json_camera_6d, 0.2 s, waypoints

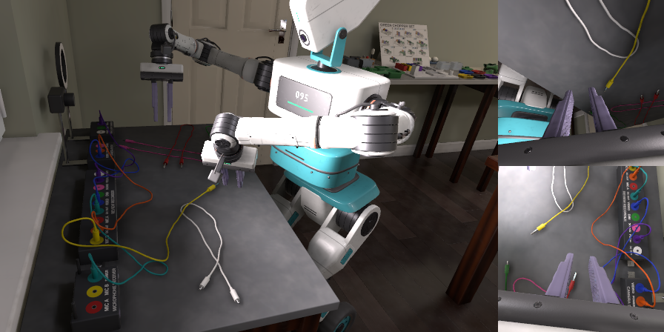R -273 -152 1173, 0 100 7, -97 1 -22, 30. L -44 42 1030, 2 46 89, -98 -16 10, 30. Base. Camera 1370, 9 -88 -47
{"right": {"position": [-0.273, -0.152, 1.173], "rotation": [0.224, 0.072, -0.972, -0.975, 0.013, -0.224], "gripper": 0.030}, "left": {"position": [-0.044, 0.042, 1.030], "rotation": [-0.184, 0.875, -0.447, -0.983, -0.156, 0.099], "gripper": 0.030}, "base": [0.000, 0.000, 0.000]}

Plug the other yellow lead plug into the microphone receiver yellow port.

{"right": {"position": [-0.273, -0.152, 1.173], "rotation": [0.224, 0.077, -0.972, -0.975, 0.014, -0.223], "gripper": 0.030}, "left": {"position": [-0.044, 0.042, 1.030], "rotation": [-0.191, 0.871, -0.452, -0.981, -0.158, 0.110], "gripper": 0.030}, "base": [0.000, 0.000, -0.010]}
